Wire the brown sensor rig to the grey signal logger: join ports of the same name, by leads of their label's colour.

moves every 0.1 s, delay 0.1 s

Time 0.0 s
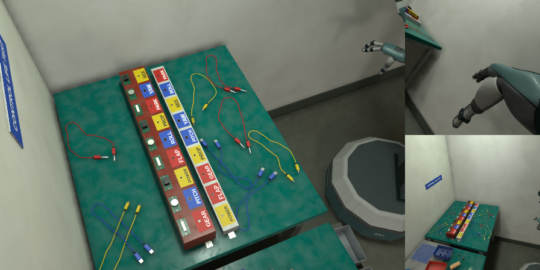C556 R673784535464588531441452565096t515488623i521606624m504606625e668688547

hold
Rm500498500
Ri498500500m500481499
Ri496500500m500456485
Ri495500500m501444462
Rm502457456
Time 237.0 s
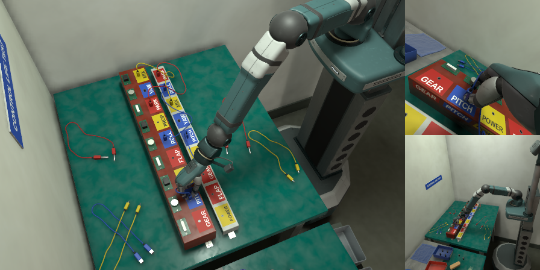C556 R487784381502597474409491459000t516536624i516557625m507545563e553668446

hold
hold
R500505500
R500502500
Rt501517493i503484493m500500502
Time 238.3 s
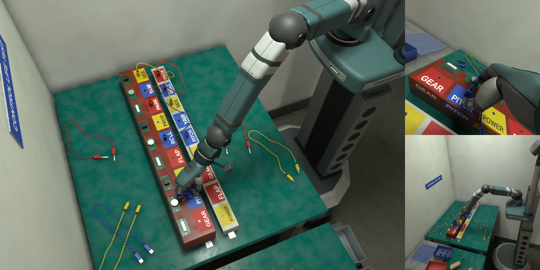C556 R487784381503597474409492459015t515526624i515568625m506543571e553668446

R500484503t500500501m500500502
R499476504m500501502
R499471505500501500500
R498468504t500501500
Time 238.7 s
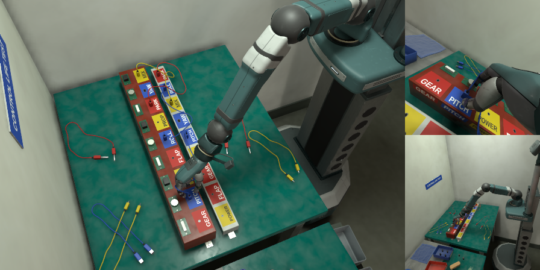C556 R487778382503597475409492459015t515525625i515566625m506543574e554663447

R498469504
R500483503
R500495501
hold
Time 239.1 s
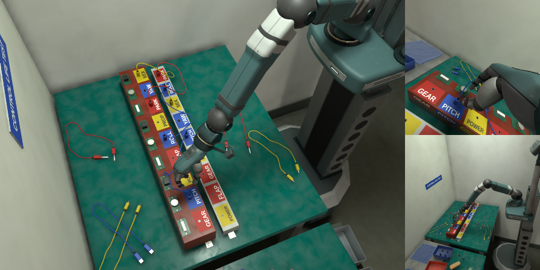C556 R487767384502597474409491460015t515526625i515567625m506544574e556654450

hold
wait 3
R501500500
hold
hold
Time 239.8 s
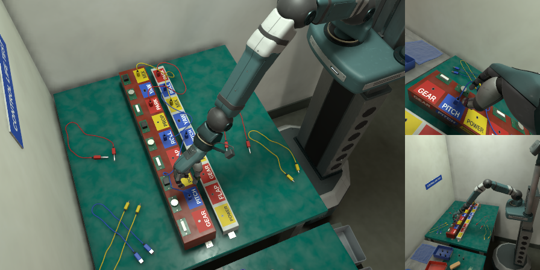C556 R487767384502597475409492460015t515526625i515567625m506544574e556654450

hold
R506494510499502499500
R512489522499504498500
R519493534498505498500
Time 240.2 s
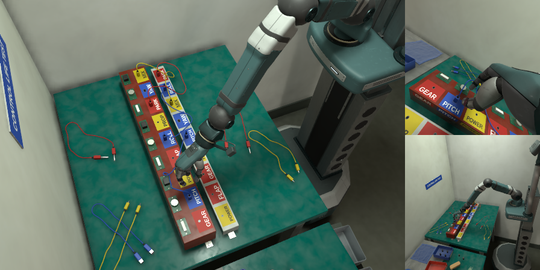C556 R489765387503596474408492462015t515526625i515567625m506544574e557652451

R524502542498506498500
R525509544499506498500
R525513545499506498500
R525515544499507498500
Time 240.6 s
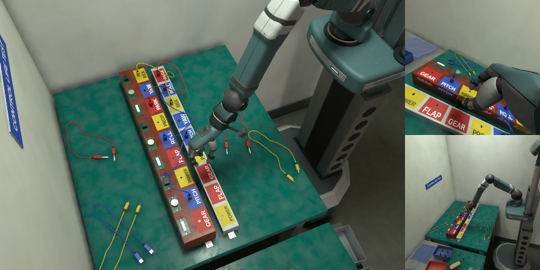C556 R499766405503596471405494470015t515526625i515567625m506544574e559643457

R525517544499507497500
R525519544499507498500
R524520544499507498500
R524522543499508498500
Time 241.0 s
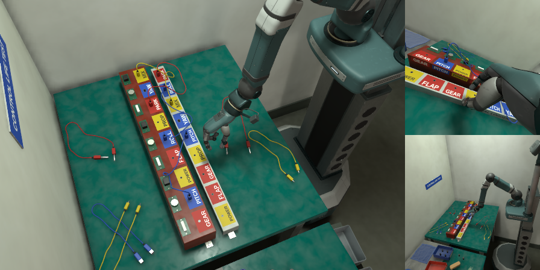C556 R509773422502595469402496480015t515526625i515567625m506544574e557641462

R523524541499508498500
R521525539499508498500
R520527536499508498500
R515527528499507498500
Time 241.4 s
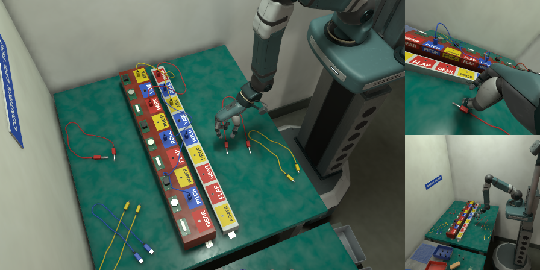C556 R520785442501594466400498493015t515526625i515567625m506544574e550647465

R510524519499505499500
R504515510
hold
hold
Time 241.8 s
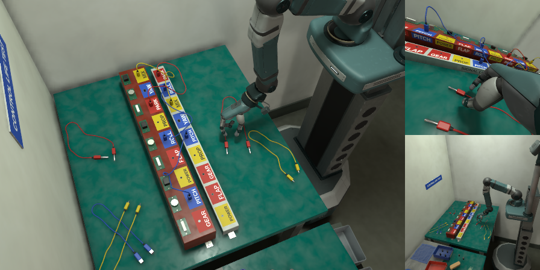C556 R523793449500594465400500500015t515526625i515567625m506544574e544657466

hold
R500500500
R499501499
R496505494
R492510490500498499500
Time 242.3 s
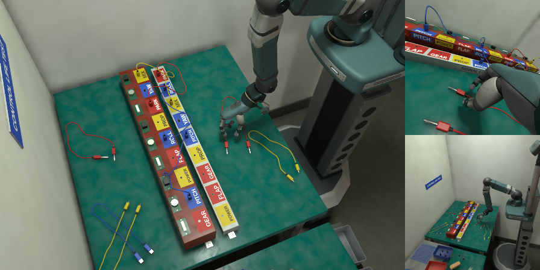C556 R523793448500594465400500499015t515526625i515567625m506544574e544657466

R492514490
R494516492500499500500
R497515496500499500500
R498513498
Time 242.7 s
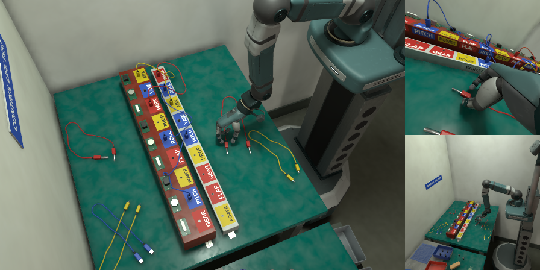C556 R520800444501594466400500497015t515526625i515567625m506544574e543663464

R499508499
R500503500
hold
Rt500505500i500495500
Rt500505500
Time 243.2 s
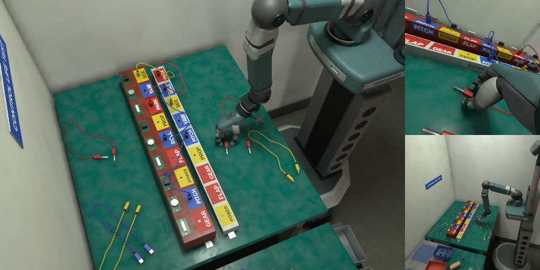C556 R520802444501594466400500497014t515527624i515567625m506544574e542666463

Rt500505500i500495500
Rt500506500i500495500
Rt500507499i501495500
Rt500508499i501495500
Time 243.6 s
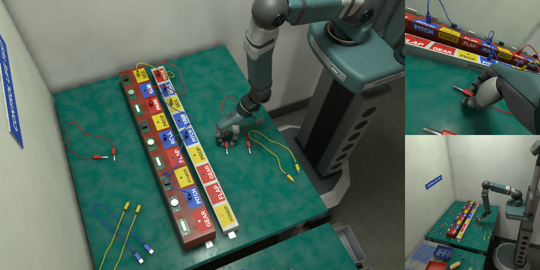C556 R520802444502594466400501497010t515528625i515562625m506544574e542666463

Rt500508499i501495500
Ri500495500
Rt500504499i500497499m500500499
Rt500506498i501495498m500500497
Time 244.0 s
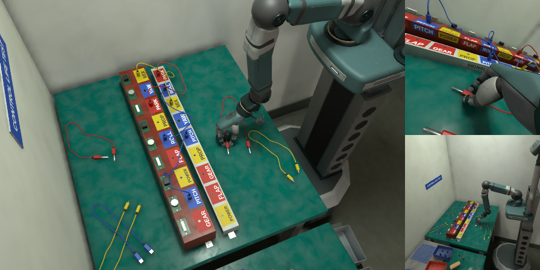C556 R520802444502594466400501497004t516532625i516558626m506544574e542666463

R500502501498502500500
R500503502493507501500t500509498i501493498m500500497
R500503502489511501500m500500497
R500505502488512501500
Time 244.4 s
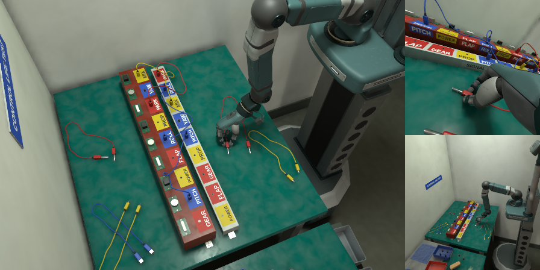C556 R520802444500592461400500502003t515533625i516557626m506544572e542667463

R500506502488511502500m500500497
R500506502487511502500
R500506502487510503500m500500497
R500506502487509504500
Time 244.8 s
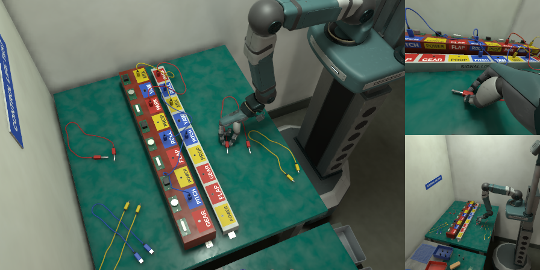C556 R520802444491584446402501518002t514534625i516558626m507544568e540673463

R500507502486509504500
R500507502486509505500
R500507502486508505500
R500507501486507506500
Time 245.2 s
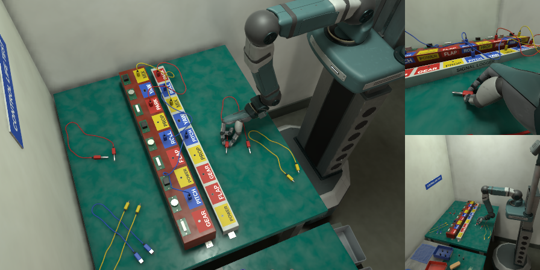C556 R521803444478570432405500531002t515535624i516558626m507544566e539683463

R500507501486506506500
R500506502485506506500
R499505501488504505500
R499504501
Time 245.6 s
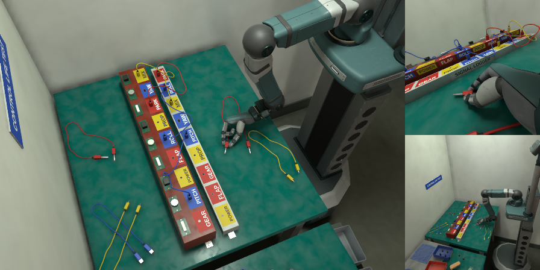C556 R521803445466552421408500539002t516535625i516559626m507544566e538695463

hold
hold
R499501501500500500500t499508498i502490497
R499499500t499511497i502487496m500500499
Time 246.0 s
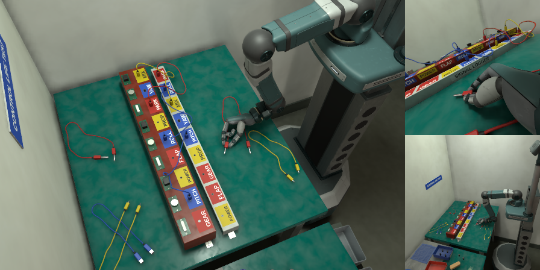C556 R521803444464547420409500541002t516535625i516558626m507544566e539698463

R499496500t499512496m500501498
R500492501t500513496m500500497
R500487501t501511497i502489496m500501498
R499484500t501507498i501492497
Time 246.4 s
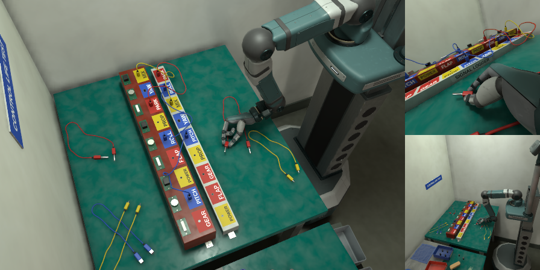C556 R520802444464547420409500541002t514535625i516558626m507545565e538696463

R500490500t501506498i501493498m500500501
Rm500499502
R500500500t501507498
Rm500500502
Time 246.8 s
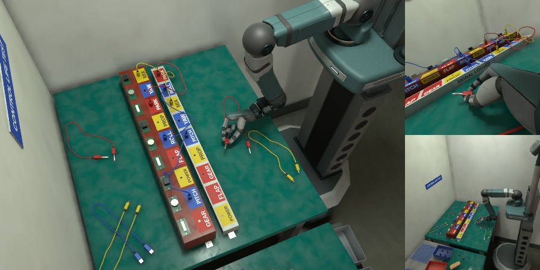C556 R520797445464547420409500541003t514534625i516558626m507545565e538692463

R500498500501500501500t501508498i501492498m500500501
R499491498506497503500i501491497
R497483495512494505500t501509498
R495481492515492506500m500500499
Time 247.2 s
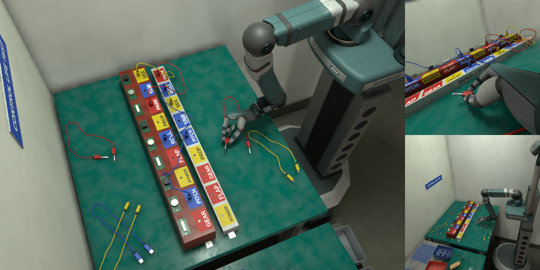C556 R520796444465550421408497539002t514534625i516558626m507544566e538690463

R495483490515492507500
R495485489514491507500
R494486488515491506500
R494488488515491506500
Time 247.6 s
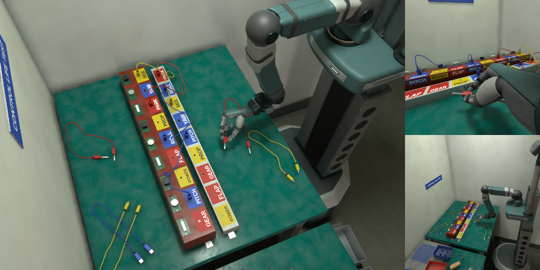C556 R518789441468563430405480525002t514534625i516557626m507544565e540679462

R494489488514491507500
R493490487514491507500
R493490486514491507500
R494490486514491507500
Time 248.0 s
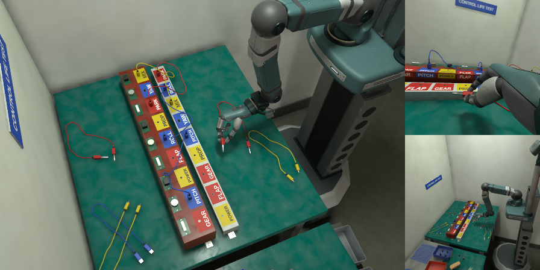C556 R515784436470575441406467506002t514534625i516557626m507544565e543670460

R494491486514491507500
R493493486513491507500
R493493486513490508500
R494493486514490508500
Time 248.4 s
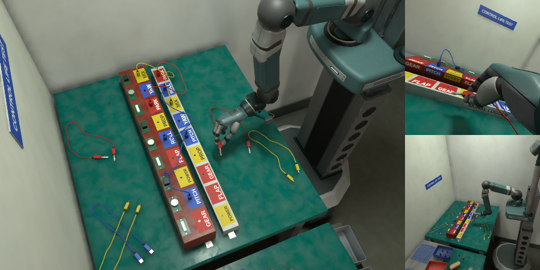C556 R512781430469583453411457485002t514534625i516557626m507544565e546663458

R494494486514490507500
R494495486513490507500
R493495486513490508500
R493496486513490508500
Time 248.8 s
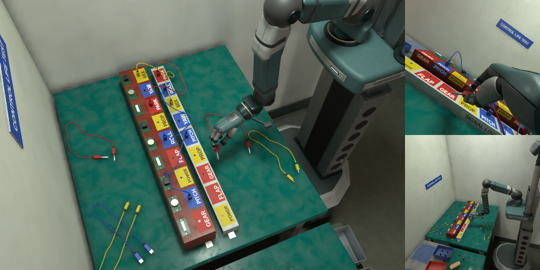C556 R509778425464587466420453462002t514534625i516557626m507544565e549658456

R494496486513490508500
R495497487513490508500
R494498487513490509500
R494499487512490509500
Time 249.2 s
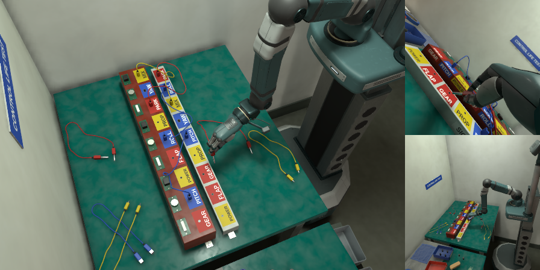C556 R507777420458588477432453444002t514534625i516557626m507544565e552655455

R495499487512491508500t502510497i501493498
R495500487513491508500
R495501488513490509500
R495503488513490509500
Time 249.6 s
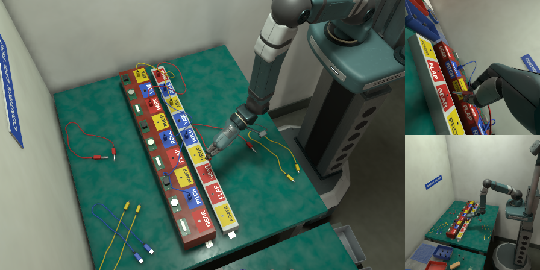C556 R503776414448585488449458424002t515534625i516558626m507544565e553655452

R495504488512491509500
R496506490512491509500
R497509491512491509500
R498512493512491509500
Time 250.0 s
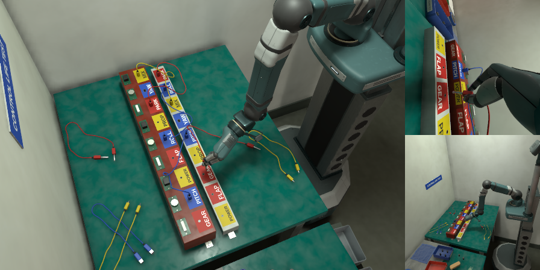C556 R501778409437578496467469411002t516535625i516558626m507544565e554658450

R499514495511492508500
R499509497506495505500
hold
hold
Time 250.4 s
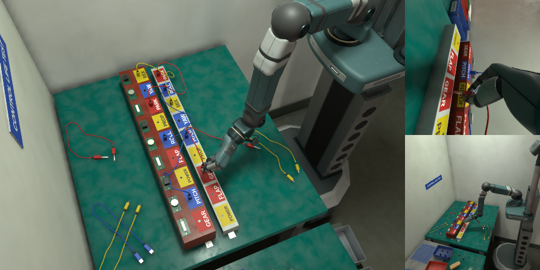C556 R500783407429570500480479404002t516535625i516558626m507544565e554663448

R501499500500500500500
R501500500501499500500
R501502500505497502500t500508497i502491497
R501504500508495503500
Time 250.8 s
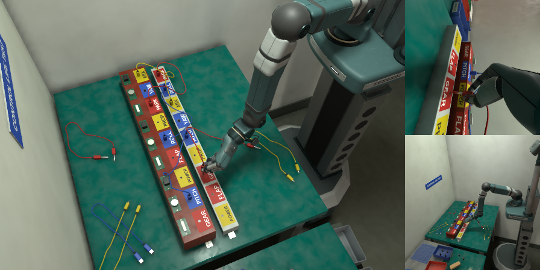C556 R500783407428570500481481404002t516535625i516558626m507544565e554662447

R501504500506497502500
R501504500
R501504500t500510498i501493498
R500504500500500500500
